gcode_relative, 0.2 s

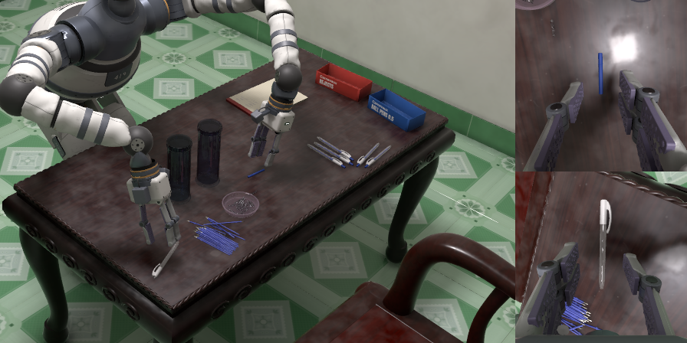R 557 -302 61, 39 -7 -92, -87 -35 -34, 50. L 512 117 56, -7 -24 -97, -99 17 3, 40. Camera 1542 -1257 1278, -49 64 -60, 76 64 7

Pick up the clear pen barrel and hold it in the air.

T1 G91 G1 X4.0 Y-0.2 Z-4.9 A0.4 B5.0 C0.5 S26.8
T2 G91 G1 X-1.4 Y-6.7 Z-3.9 A3.4 B-1.4 C0.5 S22.0
